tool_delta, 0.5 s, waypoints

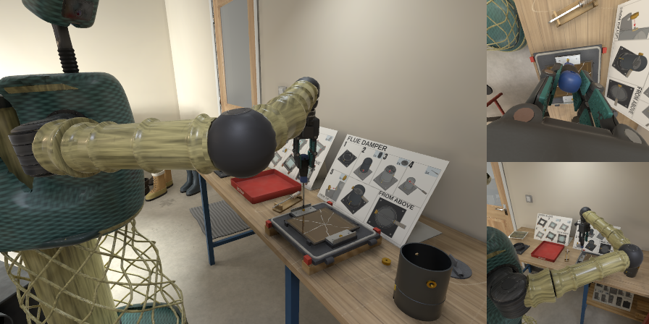R 190 316 879, 0 100 1, 100 0 4, 31. Base. Camera 568, -2 33 94, 100 6 0

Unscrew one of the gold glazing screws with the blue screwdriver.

R501501498500500619491 B500500500
